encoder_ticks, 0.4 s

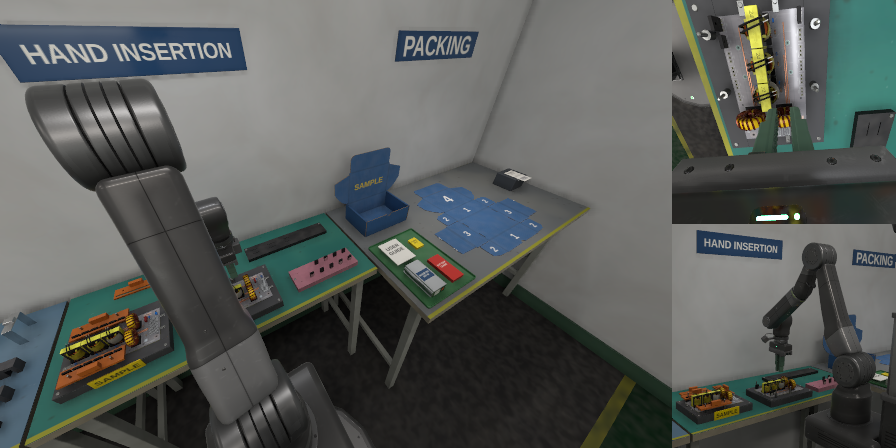R joints -5 32 98 0 49 -85, 493 -27 121, 0 0 -100, 100 -1 0, 13. Torso joints 447. Base. Camera -95 -45 701, 67 -41 -62, -52 -85 0
1992,2417,3166,2052,2610,1085,13,447,0,0,2048

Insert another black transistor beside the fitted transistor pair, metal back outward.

2141,2409,3191,2048,2592,938,13,447,0,0,2048
